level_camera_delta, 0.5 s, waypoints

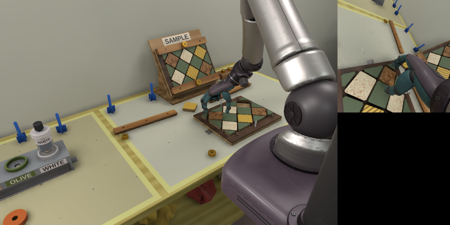R 173 552 881, 0 100 0, -98 0 20, 70, tips 15 4 124, 24 89 125, 7 89 125, -10 40 66, -22 40 59. Base. Camera 610, -2 53 84, 100 4 0

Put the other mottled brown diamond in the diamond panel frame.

R495515500500500500501t500500500i500500500m500500500r500500500l500500500 B500500500
